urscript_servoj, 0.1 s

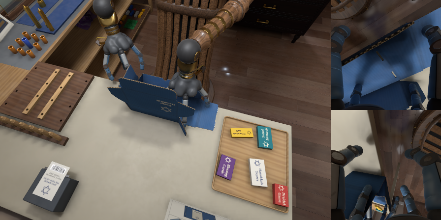R joints -40 -38 21 117 24 -58 -115, 364 -188 856, 31 30 -90, -67 74 2, 134, tips 0 -82 184, 72 0 185, 0 71 186, -70 -1 185. L joints -31 -13 7 102 -4 -81 -49, 446 119 818, 16 4 -99, -28 96 0, 195, tips 0 111 178, 110 0 179, 2 -110 179, -109 0 179. Torso joints 617. Base. Camera 879 185 1555, -45 -16 -88, -31 95 -2
servoj([-0.6986, -0.6604, 0.3592, 2.0334, 0.4189, -1.0085, -2.0022]) # right
rq_move(80) # right
set_thumb([0.000, -0.082, 0.184]) # right
set_index([0.072, 0.000, 0.185]) # right
set_middle([0.000, 0.071, 0.186]) # right
set_ring([-0.070, -0.001, 0.185]) # right
servoj([-0.5461, -0.2324, 0.1212, 1.7716, -0.0762, -1.4177, -0.8476]) # left
rq_move(0) # left
set_thumb([0.000, 0.111, 0.178]) # left
set_index([0.110, 0.000, 0.179]) # left
set_middle([0.002, -0.110, 0.179]) # left
set_ring([-0.109, 0.000, 0.179]) # left
set_torso([0.617])
set_base([0.000, 0.000, 0.0000])

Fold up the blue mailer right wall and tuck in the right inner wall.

servoj([-0.7980, -0.5088, 0.5324, 2.0177, 0.4927, -1.3290, -2.0429]) # right
rq_move(108) # right
set_thumb([0.000, -0.071, 0.181]) # right
set_index([0.059, 0.000, 0.181]) # right
set_middle([0.000, 0.058, 0.182]) # right
set_ring([-0.059, 0.000, 0.181]) # right
servoj([-0.5468, -0.2329, 0.1237, 1.7463, -0.0703, -1.3925, -0.8598]) # left
rq_move(12) # left
set_thumb([0.000, 0.104, 0.181]) # left
set_middle([0.005, -0.104, 0.181]) # left
set_torso([0.616])
set_base([0.000, 0.000, -0.0003])
